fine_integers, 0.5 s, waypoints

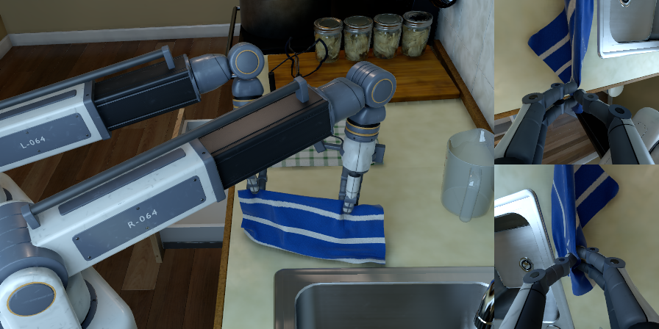R 587 -335 1007, -18 -2 -98, 79 59 -16, 0, tips 0 -8 146, 12 4 148, -12 6 147. L 481 -187 1031, -23 -28 -93, -75 -55 35, 0, tips 0 5 143, 12 -7 146, -12 -6 145. Camera -27 -782 1693, 50 61 -61, 73 -67 -7
58656,-33544,100686,-13546,-26573,1560,0,0,-784,14648,1151,432,14776,-1152,644,14720,48135,-18720,103139,24907,-12373,-1237,0,0,464,14312,1151,-714,14567,-1151,-583,14499

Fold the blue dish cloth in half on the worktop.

62532,-32442,96772,-13600,-26488,2478,0,0,873,13863,1152,-883,14152,-1151,-614,14147,51930,-18162,100970,23150,-11383,-2396,0,0,-396,13892,1152,163,14175,-1151,24,14261
